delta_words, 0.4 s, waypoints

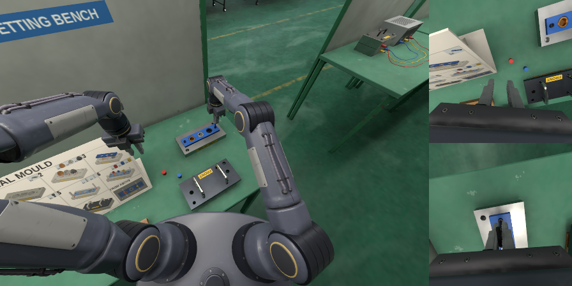R 9 633 600, 0 100 0, 44 0 -90, 5. L -290 499 317, 0 100 0, 98 0 20, 24. Base. Head 0 54. Camera 731, 0 81 58, 100 0 0

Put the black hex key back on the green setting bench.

R right 0 cw 7 close 5 L right 0 B500500500 E499499
